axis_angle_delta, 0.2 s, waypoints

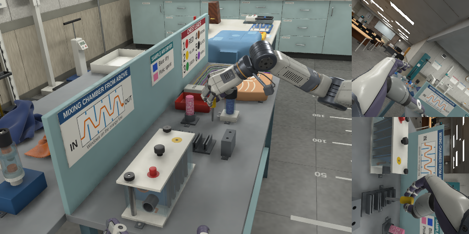R 500 -491 224, 31 -54 -79, 86 51 -1, 13, tips 14 32 124, 25 59 126, 6 59 125, -10 41 57, -21 41 52. L 563 233 368, 35 -94 -3, -90 -32 -31, 96, tips 15 12 123, 21 -106 124, 4 -106 125, -13 -107 122, -28 -104 102. Base. Camera 501 525 674, 11 -89 -45, -99 -10 -4

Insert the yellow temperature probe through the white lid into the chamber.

right position: 4.1 3.9 0.6; rotation: 0.04 -0.03 1.00 10.1; gripper: 0.0; thumb: 0.3 1.4 -0.4; index: -0.2 -1.0 -0.3; middle: 0.0 -0.6 -0.3; ring: 0.0 0.1 -0.1; little: 0.0 0.0 0.0
left position: 0.0 0.0 0.0
base: 0.0 0.0 0.0
